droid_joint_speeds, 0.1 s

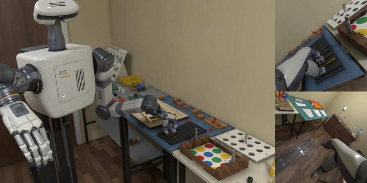R joints 35 80 -6 126 -103 89 -143, 445 -368 369, 0 0 -100, 100 0 0, 96, tips 15 -12 123, 21 106 124, 4 106 125, -13 107 122, -28 104 102. L joints -20 13 13 129 -19 -94 62, 331 428 39, 2 5 -100, -31 -95 -5, 13, tips 15 -33 125, 24 -61 125, 6 -61 125, -10 -40 66, -21 -39 60. Torso joints 727. Base. Camera 1075 -665 751, -62 71 -34, 76 65 -5

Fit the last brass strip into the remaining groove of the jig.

[0.01, 0.00, -0.01, 0.00, 0.00, 0.00, 0.00, 0.00, 0.000, 0.000, 0.000, 0.000, 0.000, 0.000, 0.000, 0.000, 0.000, 0.000, 0.000, 0.000, 0.000, 0.000, 0.000, -0.03, -0.02, -0.01, -0.06, -0.02, 0.09, 0.03, 0.86, 0.000, 0.000, 0.000, 0.000, 0.000, 0.000, 0.000, 0.000, 0.000, 0.000, 0.000, 0.000, 0.000, 0.000, 0.000, 0.000, 0.000, 0.000, 0.00]
